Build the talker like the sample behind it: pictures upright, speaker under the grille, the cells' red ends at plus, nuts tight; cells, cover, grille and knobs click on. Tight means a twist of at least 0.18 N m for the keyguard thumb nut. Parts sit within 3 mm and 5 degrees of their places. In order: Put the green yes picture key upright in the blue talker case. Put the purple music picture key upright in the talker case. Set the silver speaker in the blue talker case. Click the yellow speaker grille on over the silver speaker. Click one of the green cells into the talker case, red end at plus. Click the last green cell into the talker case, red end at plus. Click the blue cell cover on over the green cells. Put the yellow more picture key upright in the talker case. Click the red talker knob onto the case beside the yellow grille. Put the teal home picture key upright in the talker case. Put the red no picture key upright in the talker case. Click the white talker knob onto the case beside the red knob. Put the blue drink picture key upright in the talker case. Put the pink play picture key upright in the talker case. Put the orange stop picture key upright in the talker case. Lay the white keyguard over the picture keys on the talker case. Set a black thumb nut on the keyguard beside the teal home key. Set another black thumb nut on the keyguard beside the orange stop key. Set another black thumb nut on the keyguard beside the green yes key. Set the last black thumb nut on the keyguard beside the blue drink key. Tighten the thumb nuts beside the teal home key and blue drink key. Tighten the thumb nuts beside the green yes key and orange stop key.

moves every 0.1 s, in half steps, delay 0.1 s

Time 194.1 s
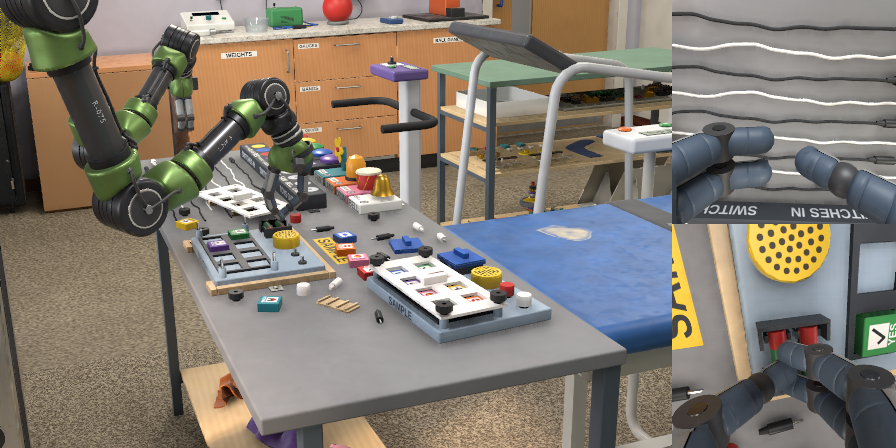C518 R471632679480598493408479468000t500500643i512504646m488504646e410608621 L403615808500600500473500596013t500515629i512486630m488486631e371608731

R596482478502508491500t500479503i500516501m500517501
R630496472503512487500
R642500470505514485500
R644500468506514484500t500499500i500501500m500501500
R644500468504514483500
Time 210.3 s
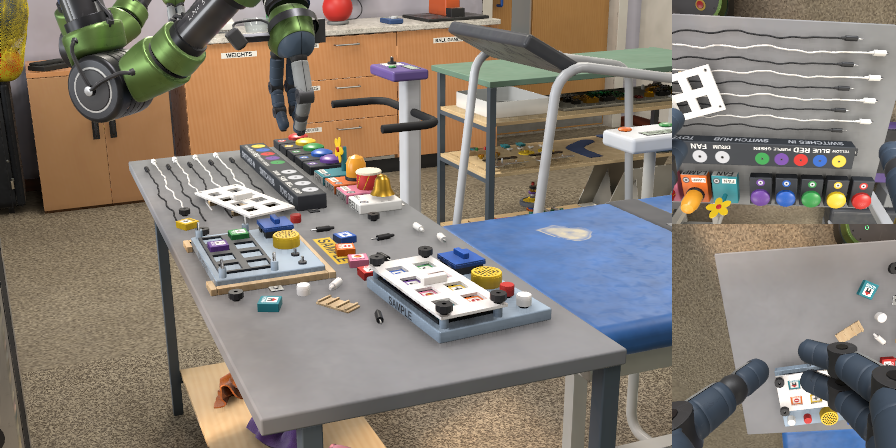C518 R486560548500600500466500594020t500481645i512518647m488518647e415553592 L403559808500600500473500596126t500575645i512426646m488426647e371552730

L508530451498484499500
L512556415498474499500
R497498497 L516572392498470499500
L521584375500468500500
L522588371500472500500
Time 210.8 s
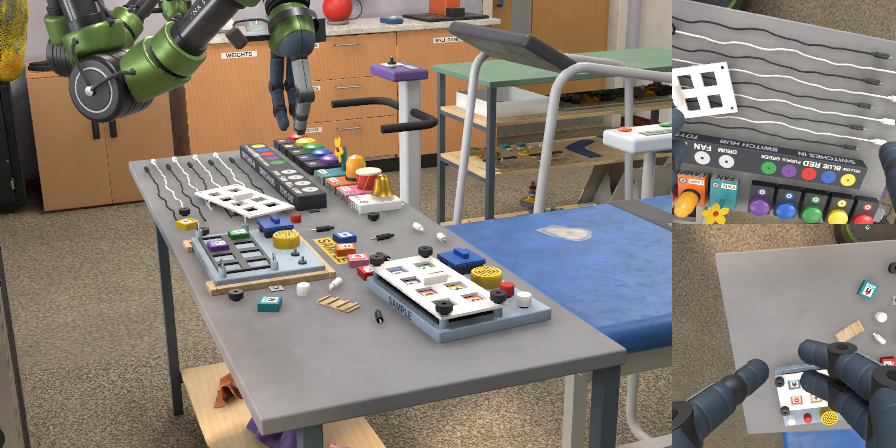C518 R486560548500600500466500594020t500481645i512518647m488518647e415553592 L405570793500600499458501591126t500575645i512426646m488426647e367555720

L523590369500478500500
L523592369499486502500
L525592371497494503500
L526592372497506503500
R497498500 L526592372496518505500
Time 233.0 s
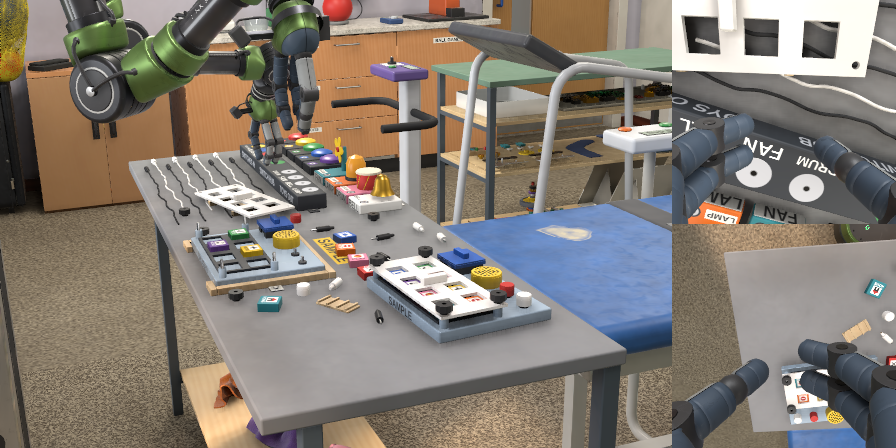C518 R488559544501600499466501594020t500481645i512518647m488518647e418553585 L456624771500600499446501584041t500529645i512471647m488472647e391550716

B502444501
B502441501
B502440501
B502442501
B502445501
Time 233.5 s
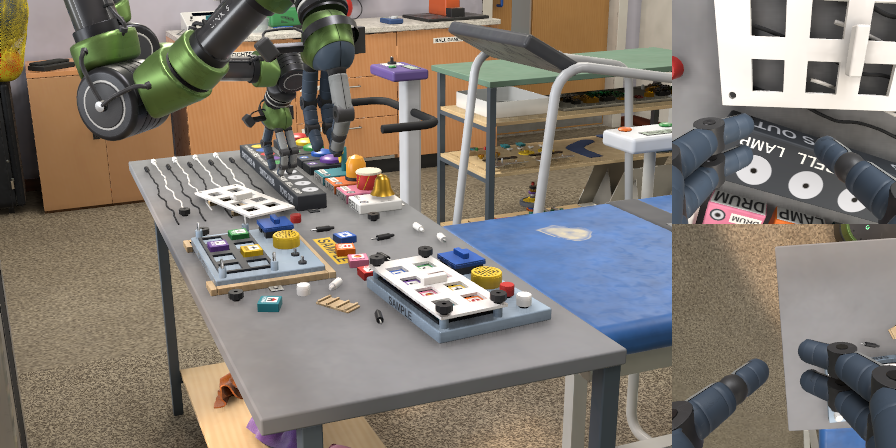C518 R500560512500600500466500594020t500481645i512518647m488518647e428553557 L467623740500600500446500584041t500529645i512471647m488472647e401550688

B501450501
B501457501
B501466501
B501477500
B500488500
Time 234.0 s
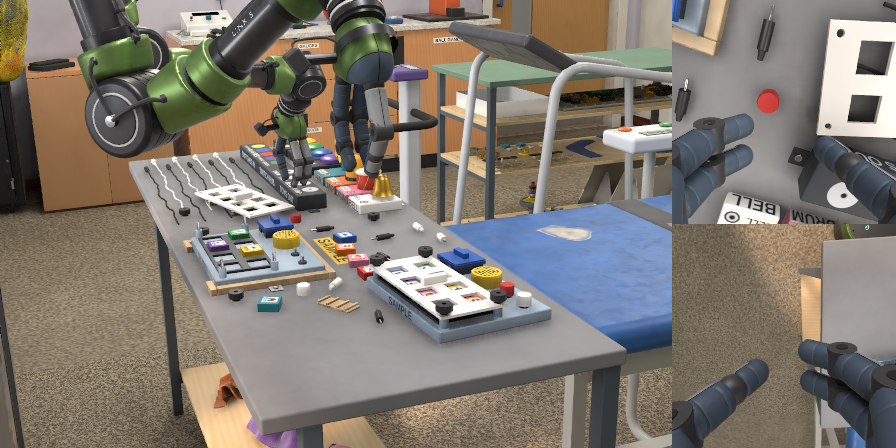C518 R508560490500600500466500594020t500481645i512518647m488518647e436553533 L474623718500600500445500584041t500529645i512471647m488472647e409550664

hold
hold
hold
hold
hold
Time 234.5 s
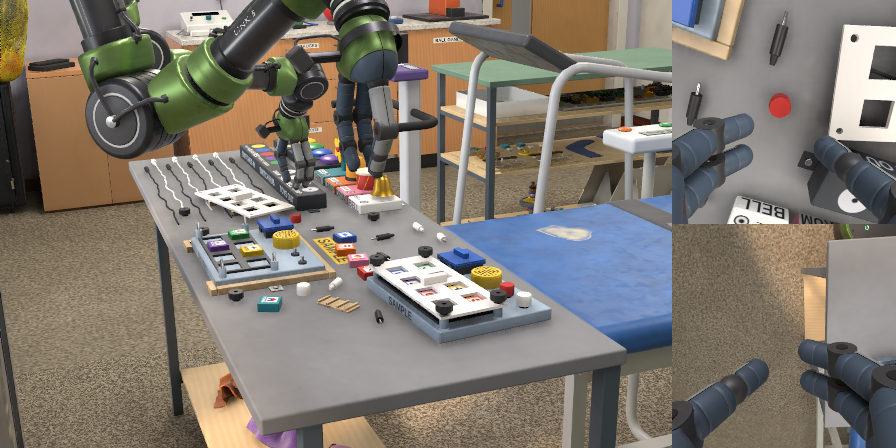C518 R509559487500600500465500594020t500481645i512518647m488518647e437553531 L475624715500600500445500584041t500529645i512471647m488472647e410550661

hold
hold
hold
hold
L496514502i500501499
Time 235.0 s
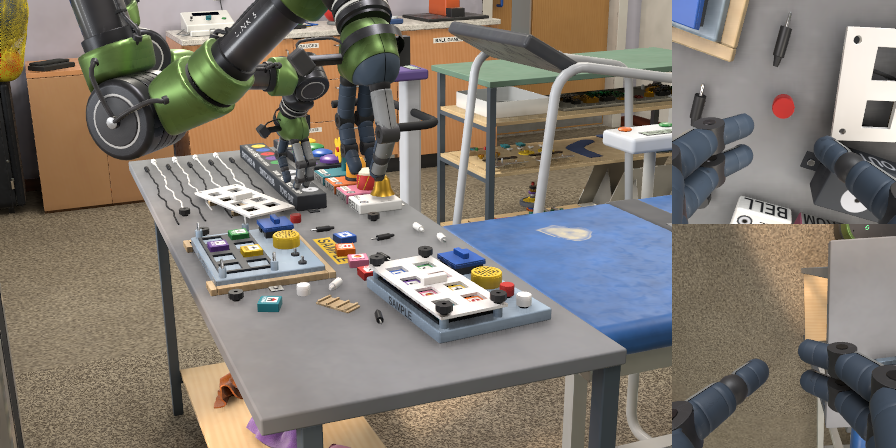C518 R510560486500600500466500594020t500481645i512518647m488518647e437553530 L476623714500600500445500584041t500529645i512471647m488472647e410550661

L497530500
L496544499
L496550499
L496554499
L497554500
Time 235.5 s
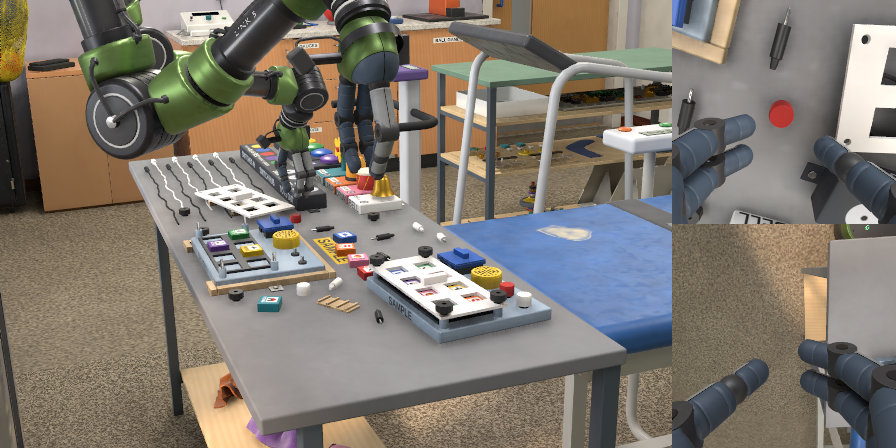C518 R510560486500600500465500594020t500481645i512518647m488518647e437553530 L475630714500600500445500584040t500529645i512473646m488472647e411549662

L499548502
L497542500
L497532500
L498522499
L498512499
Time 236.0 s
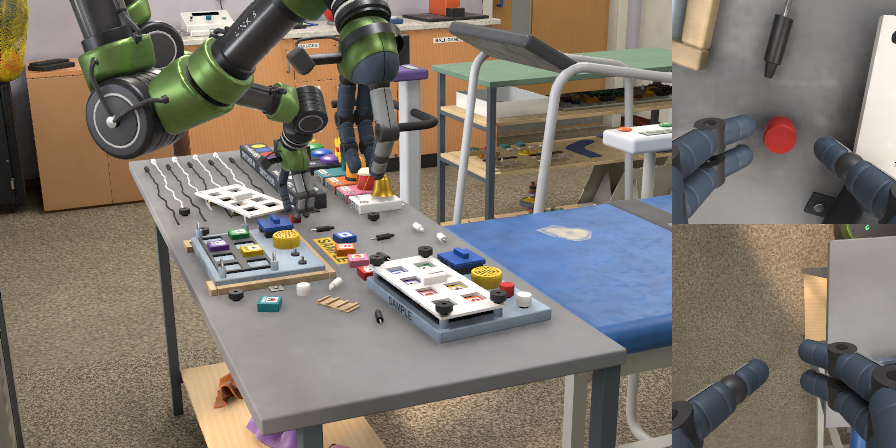C518 R510560486500600500465500594020t500481645i512518647m488518647e437553530 L475640714500600500445500584040t500529645i512473646m488472647e416547664

hold
hold
hold
L499500502t500496500i500503500m500504500
Li500504500m500505500
Lt500496500m500505500
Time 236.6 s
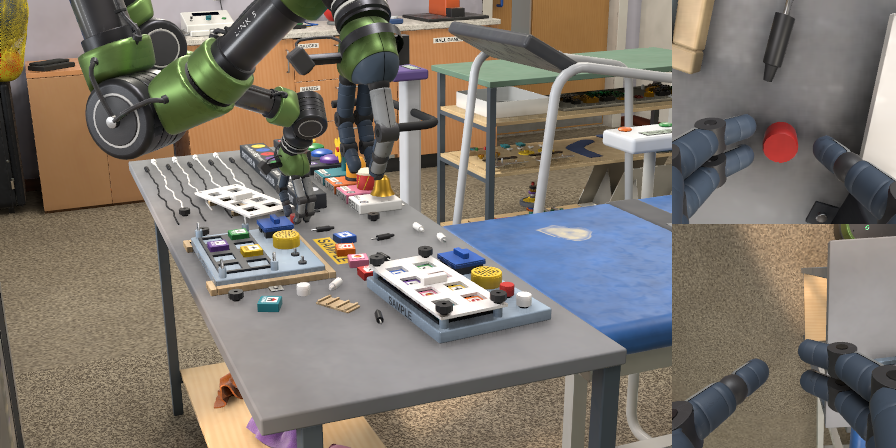C518 R509560486500600500465500594020t500481645i512518647m488518647e437553530 L475643714500600500445500584037t500527645i512474646m488473647e417546665

Lt500496500i500504500m500505500
Lt500496500i500504500m500505500
Lt500496500m500505500
Lt500496500i500504500m500505500
Lt500496500i500504500m500505500
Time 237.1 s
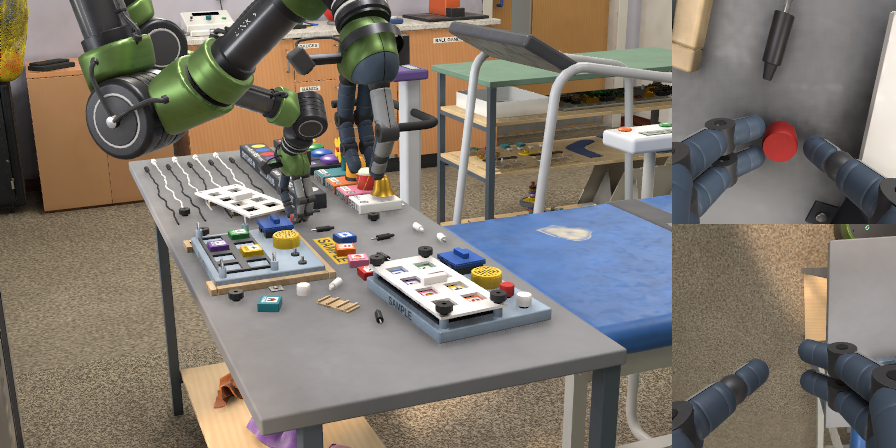C518 R510560486500600500465500594020t500481645i512518647m488518647e437553530 L475643714500600500445500584024t500521645i512479646m488481647e417546665

Lt500496500m500505500
Lt500496500i500504500m500505500
Lt500501501i500504501m500501500
L497496500t500501500
L497476500t500497499i500500499m500503499
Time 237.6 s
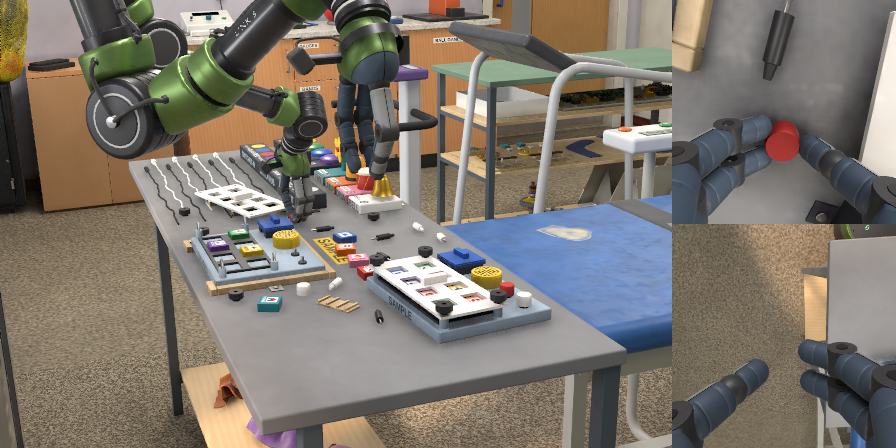C518 R510560486500600500465500594020t500481645i512518647m488518647e437553530 L475643714500600500445500584018t500519646i512484647m488485647e417546665

L498450496500502500500t500492497i500502498m500506498
L501420474501516498500t500493498i500501499m500504499
L500408445500532500500i500503499m500505498
L503428405500548500500t500494498i500504499
L507458373500558500500i500505498m500506498
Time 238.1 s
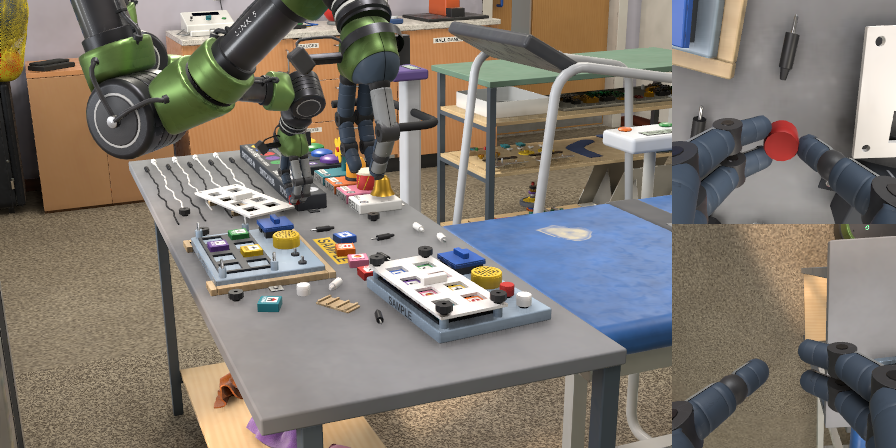C518 R510560487500600500465500594020t500481645i512518647m488518647e437553530 L476629709500600500455500589015t500517645i512483646m488486647e409550660

L509484355500564500500t500493498i500506498m500507498
L511494350498566499500t500493497
L509498352498568499500t500492497
L508500351497568500500
L508500351497564500500
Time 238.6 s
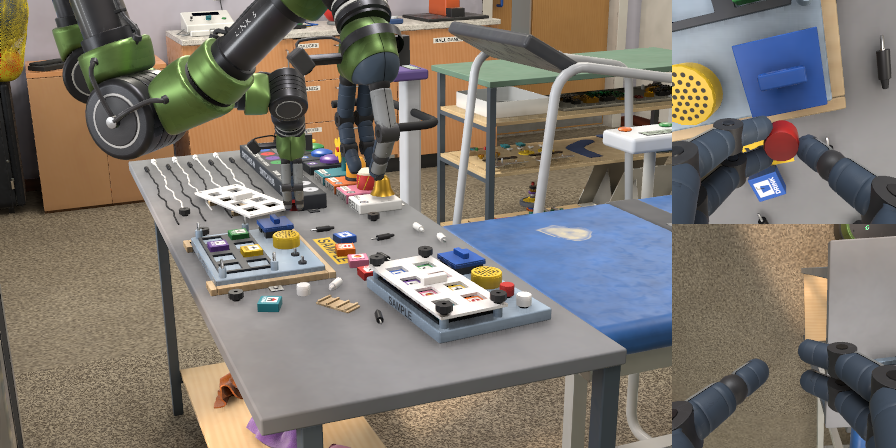C518 R510560486500600500465500594020t500481645i512518647m488518647e437553530 L477626677500600501503499600015t500516645i512484646m488486647e393555648

L509502355498560499500
L508504369498550499500
L505510390498540499500
L503520426497526500500
L503528460497514500500
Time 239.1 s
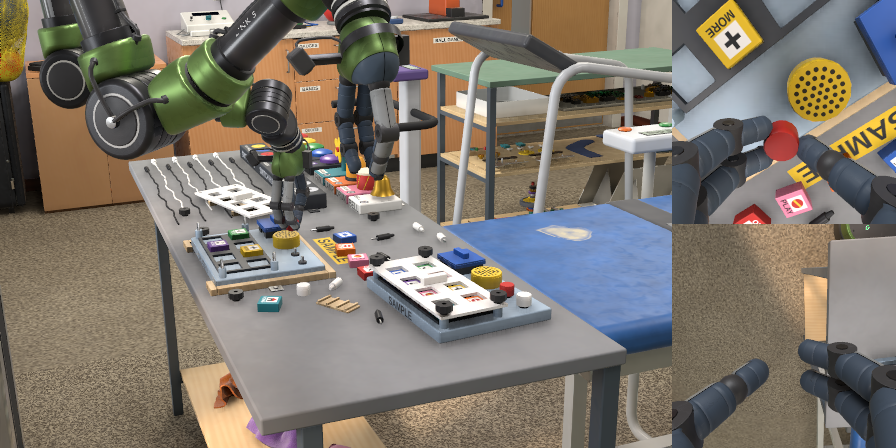C518 R509560486500600500465500594020t500481645i512518647m488518647e437553530 L478626650500600501539499592015t500516645i512484646m488486647e386556645

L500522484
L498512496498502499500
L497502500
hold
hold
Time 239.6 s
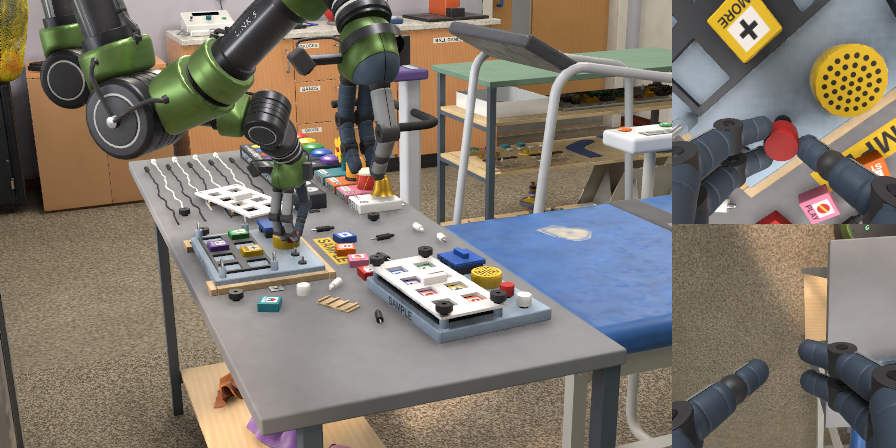C518 R510560486500600500465500594020t500481645i512518647m488518647e437553530 L478630645500600500545500589015t500516645i512484646m488486647e387556644

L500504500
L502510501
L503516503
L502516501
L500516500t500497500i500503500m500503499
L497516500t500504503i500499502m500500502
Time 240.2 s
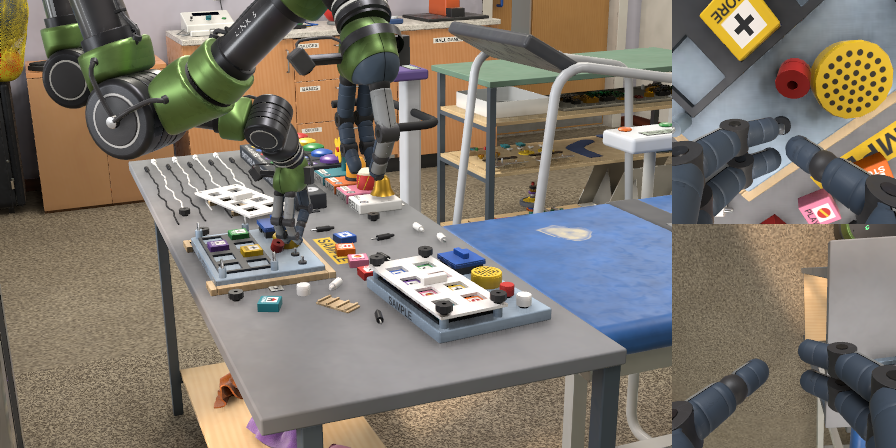C518 R510560486500600500465500594020t500481645i512518647m488518647e437553530 L479633645500600500545500589002t500510642i512488645m488492645e388556644

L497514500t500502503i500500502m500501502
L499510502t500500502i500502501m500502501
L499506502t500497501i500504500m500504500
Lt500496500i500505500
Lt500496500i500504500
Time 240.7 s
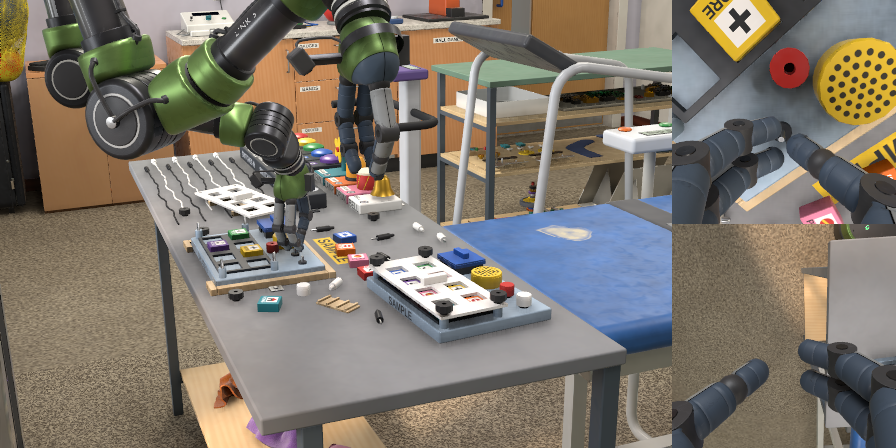C518 R510560486500600500465500594020t500481645i512518647m488518647e437553530 L479635645500600500545500589002t500511645i512490646m488493646e389556644

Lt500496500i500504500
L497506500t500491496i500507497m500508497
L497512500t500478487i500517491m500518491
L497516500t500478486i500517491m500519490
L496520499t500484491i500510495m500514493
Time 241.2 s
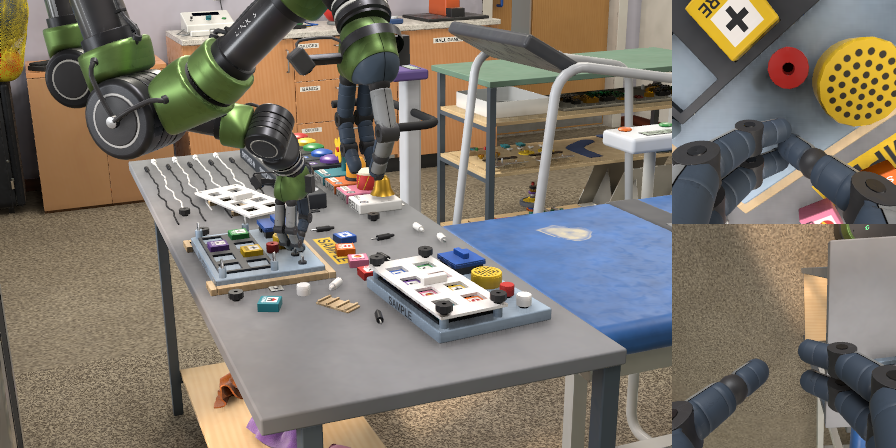C518 R510560486500600500465500594020t500481645i512518647m488518647e437553530 L479636645500600500545500589000t500504644i512498644m488498646e389556644

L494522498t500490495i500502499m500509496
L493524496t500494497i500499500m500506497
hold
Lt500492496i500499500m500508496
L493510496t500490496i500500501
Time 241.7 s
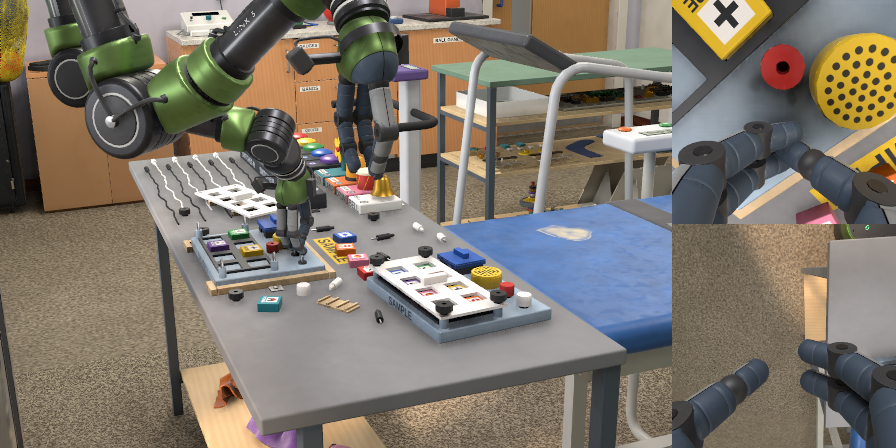C518 R509560486500600500465500594020t500481645i512518647m488518647e437552531 L480638645501600500545500589000t500503643i512503641m488499645e391555643

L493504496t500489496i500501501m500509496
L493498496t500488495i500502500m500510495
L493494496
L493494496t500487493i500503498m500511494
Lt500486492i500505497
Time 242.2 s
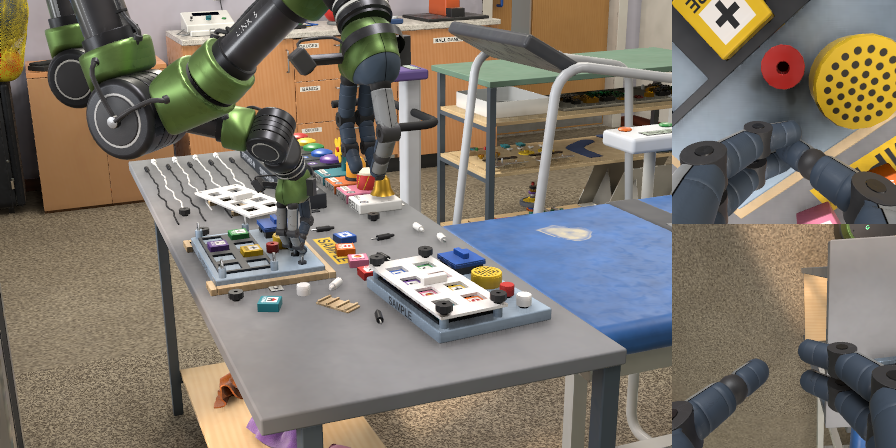C518 R510560487500600500465500594020t500481645i512518647m488518647e438553530 L480638645500600500545500589000t500503643i512502643m488499645e390556644

Lt500485492m500512494
Li500506497m500513494
Lt500484491m500513493
Lt500485491m500512493
L494498498t500493495i500499499m500504496
Lt500510501i500485503m500488501
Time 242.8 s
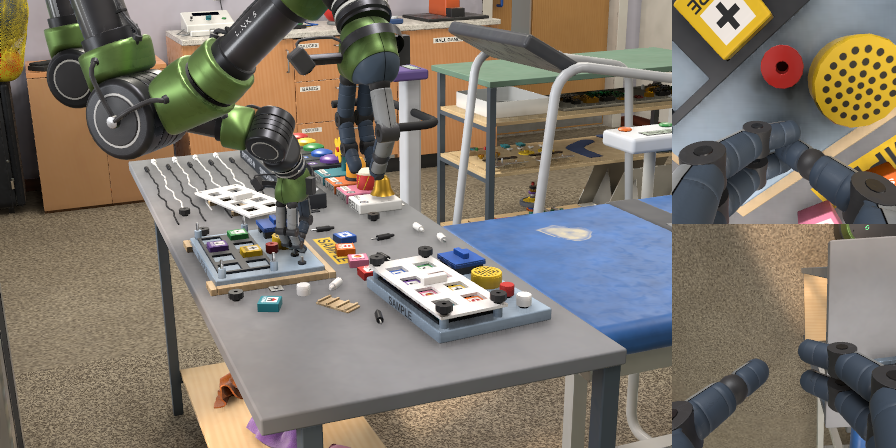C518 R510560486500600500465500594020t500481645i512518647m488518647e437553530 L479637645500600500545500589000t500503643i512502643m488500645e390556644

L494496498t500521503i500475504m500477502
L496496499t500522503i500476504m500478502
L499494502t500515502i500484502
L499490502
L497474503500494500500
